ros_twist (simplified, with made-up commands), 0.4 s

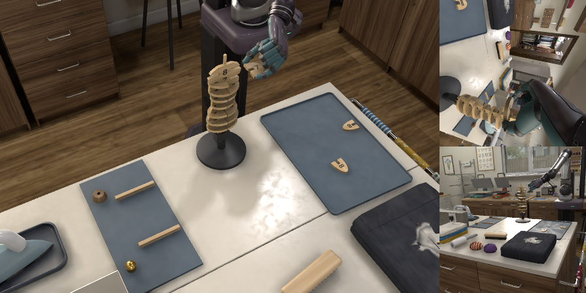R 432 -254 1169, -7 -84 -55, 100 -6 -4, 32, tips 14 14 125, 15 77 125, 6 45 62, -10 43 56, -22 42 50. Base. Camera 1192 -831 1950, -56 35 -75, 52 85 1

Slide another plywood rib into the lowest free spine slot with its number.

twist: {linear: {x: -0.001, y: -0.002, z: -0.001}, angular: {x: 0.00, y: 0.00, z: 0.00}}
gripper: {position: 0.017}
thumb: {thumb_x: 0.000, thumb_y: 0.000, thumb_z: 0.000}
index: {index_x: 0.000, index_y: 0.000, index_z: 0.000}
middle: {middle_x: 0.000, middle_y: 0.000, middle_z: 0.000}
ring: {ring_x: 0.000, ring_y: 0.000, ring_z: 0.000}
little: {little_x: 0.000, little_y: 0.000, little_z: 0.000}
cmd_vel: {linear: {x: 0.000, y: 0.000}, angular: {z: 0.000}}
